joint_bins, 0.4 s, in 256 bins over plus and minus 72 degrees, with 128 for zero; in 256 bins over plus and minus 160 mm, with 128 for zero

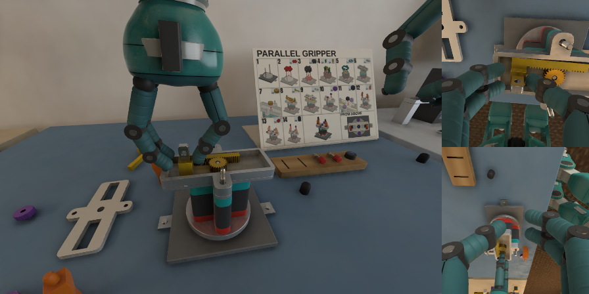R joints 65 95 -44 129 -66 76 47, 339 -251 223, 0 31 -95, -100 -7 -2, 20, tips 0 -19 145, 12 18 147, -12 18 147. L joints 90 32 -69 106 -95 98 1, 376 7 138, 0 7 -100, -1 -100 -7, 23, tips 0 20 146, 12 -19 147, -12 -19 147. Torso joints 474. Base. Head -9 30. Camera 197 -15 250, 85 -14 -51, -16 -99 0

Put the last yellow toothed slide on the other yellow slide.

128 128 128 128 128 128 128 41 128 128 128 128 128 128 128 128 128 127 132 128 131 128 128 127 46 128 128 128 128 128 128 128 128 128 128 128 128 128 128 128
